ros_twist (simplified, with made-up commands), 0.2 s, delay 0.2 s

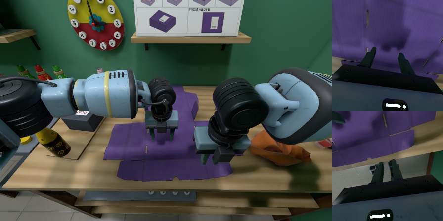R 389 -124 898, 0 0 -100, 1 -100 0, 23. L 521 16 827, 0 1 -100, 1 -100 -1, 62. Base. Head 0 43. Camera 218 0 1250, 73 0 -68, 0 -100 0

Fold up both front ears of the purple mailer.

right_twist: {linear: {x: 0.030, y: -0.218, z: 0.005}, angular: {x: -0.01, y: 0.00, z: 0.04}}
right_gripper: {position: 0.000}
left_twist: {linear: {x: -0.010, y: 0.028, z: 0.138}, angular: {x: -0.01, y: 0.04, z: 0.09}}
left_gripper: {position: 0.011}
cmd_vel: {linear: {x: 0.000, y: 0.000}, angular: {z: 0.00}}
head: {pan: 0.00, tilt: 0.00}
